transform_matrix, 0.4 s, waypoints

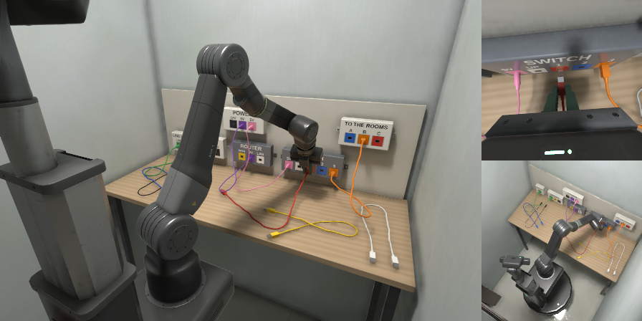R 628 -210 95, 47 0 -88, 1 -100 0, 13. Base. Camera -345 -433 555, 81 43 -39, 46 -89 -2
matrix: 0.883 0.006 0.468 0.628 0.006 -1.000 0.001 -0.210 0.468 0.002 -0.883 0.095; gripper: 0.013
base: 0.000 0.000 0.000

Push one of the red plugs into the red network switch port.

matrix: 0.884 0.006 0.468 0.642 0.006 -1.000 0.001 -0.209 0.468 0.002 -0.884 0.093; gripper: 0.000
